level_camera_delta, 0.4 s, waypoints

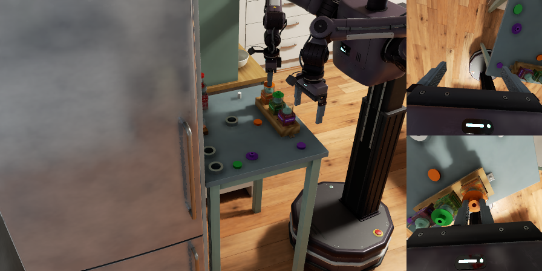R 264 1046 1766, 1 100 -1, 9 1 100, 21. L 322 864 1261, 0 100 0, -42 0 91, 110. Base. Camera 2058, -2 60 80, 100 3 0

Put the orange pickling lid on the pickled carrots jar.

R500492500500500495479 L499500501 B500499500
